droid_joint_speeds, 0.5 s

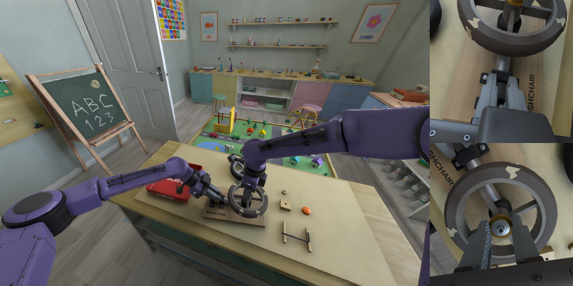R joints 153 7 20 111 -6 -54 164, 459 -152 116, 1 0 -100, 86 -51 1, 29. L joints 87 35 82 94 -39 -57 -45, 483 -33 67, -14 -72 -68, -98 20 -1, 15. Torso joints 611. Base. Camera 134 -4 602, 80 -4 -60, -5 -100 0

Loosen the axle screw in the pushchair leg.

[-0.01, 0.03, 0.01, 0.00, -0.02, -0.02, -0.24, 1.00, 0.00, 0.00, 0.00, 0.00, 0.00, 0.00, 0.00, 0.85, 0.000, 0.000, 0.000, 0.000]
